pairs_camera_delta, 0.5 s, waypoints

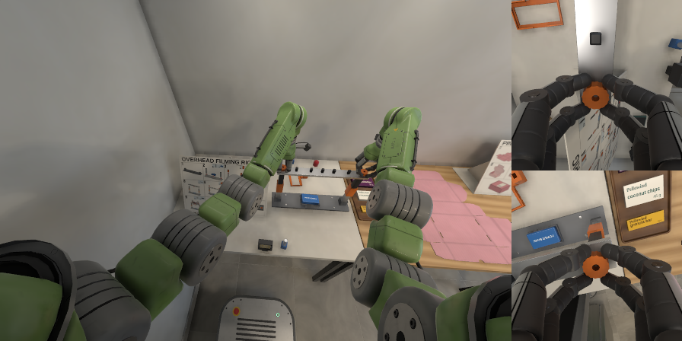R 455 4 758, 1 63 78, 96 23 -19, 9, tips 18 -13 146, 18 12 147, -18 11 147, -18 -13 147. L 116 -13 776, 0 64 77, -9 77 -63, 11, tips 18 13 146, 18 -14 146, -18 -14 146, -18 11 147. Base. Camera 1667, 0 -63 -77

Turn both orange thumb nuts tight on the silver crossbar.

R: position x=+0 y=+0 z=+0 grip=-8 thumb thumb_x=+0 thumb_y=+8 thumb_z=+0 index index_x=+0 index_y=-1 index_z=+0 middle middle_x=+0 middle_y=-6 middle_z=+0 ring ring_x=+0 ring_y=+8 ring_z=+1 | L: position x=+0 y=+0 z=+0 grip=-7 thumb thumb_x=+0 thumb_y=+0 thumb_z=+0 index index_x=+0 index_y=+8 index_z=+1 middle middle_x=+0 middle_y=+7 middle_z=+0 ring ring_x=+0 ring_y=-8 ring_z=+0 | base forward=+0 left=+0 turn_left=+0.0
